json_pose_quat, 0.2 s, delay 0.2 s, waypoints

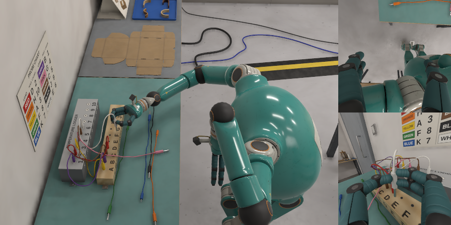R 639 -93 153, 69 72 3, 72 -69 -7, 5, tips 0 -12 128, 12 10 130, -12 10 130. L 223 291 350, 0 -1 -100, 0 -100 1, 126, tips 0 75 145, 12 -74 147, -12 -74 147. Base. Camera 348 1209 1449, 3 -73 -69, -100 -4 0
{"right": {"position": [0.639, -0.093, 0.153], "rotation": [0.306, -0.650, -0.250, -0.649], "gripper": 0.005, "thumb": [0.000, -0.012, 0.128], "index": [0.012, 0.010, 0.130], "middle": [-0.012, 0.010, 0.130]}, "left": {"position": [0.223, 0.291, 0.350], "rotation": [0.003, 1.000, 0.000, -0.002], "gripper": 0.126, "thumb": [0.000, 0.075, 0.145], "index": [0.012, -0.074, 0.147], "middle": [-0.012, -0.074, 0.147]}, "base": [0.000, 0.000, 0.000]}

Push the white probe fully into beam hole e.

{"right": {"position": [0.668, -0.070, 0.115], "rotation": [0.261, -0.660, -0.256, -0.657], "gripper": 0.000, "thumb": [0.000, 0.005, 0.116], "index": [0.012, -0.006, 0.119], "middle": [-0.012, -0.006, 0.121]}, "left": {"position": [0.224, 0.290, 0.350], "rotation": [0.000, 1.000, 0.000, 0.000]}}
